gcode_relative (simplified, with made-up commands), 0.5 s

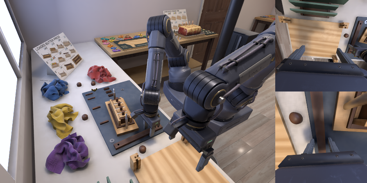R 410 30 831, 0 0 -100, 2 -100 0, 46. L 471 311 1064, 0 0 -100, 0 -100 0, 110. Base. Camera 743 493 1486, -40 -71 -58, -88 48 2

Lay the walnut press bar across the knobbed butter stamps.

T1 G91 G1 X-0.7 Y-0.2 Z-3.7 A-0.1 B0.1 C0.0 S6.2
T2 G91 G1 X-0.3 Y0.1 Z0.2
